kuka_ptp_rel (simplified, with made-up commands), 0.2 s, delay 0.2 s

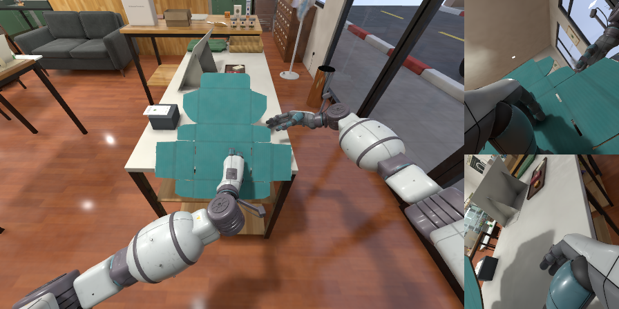R joints 77 37 -44 61 116 -61 27, 870 -191 865, -29 93 -21, 88 17 -43, 85, tips 21 5 153, 30 111 154, 6 110 154. L joints 50 28 -59 122 -36 -71 68, 661 -15 821, 65 -3 -76, -76 2 -65, 57, tips 21 -20 154, 30 -97 155, 6 -96 155. Torso joints 421. Base. Head 0 47. Camera 218 0 1374, 68 0 -73, 0 -100 0

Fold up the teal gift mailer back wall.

R: PTP_REL {A1 -0.41, A2 -1.10, A3 -0.61, A4 2.21, A5 -1.66, A6 2.27, A7 2.29}
R: GRIP(85.3)
L: PTP_REL {A1 -0.01, A2 0.06, A3 0.03, A4 0.01, A5 0.03, A6 0.05, A7 0.05}
L: GRIP(56.2)
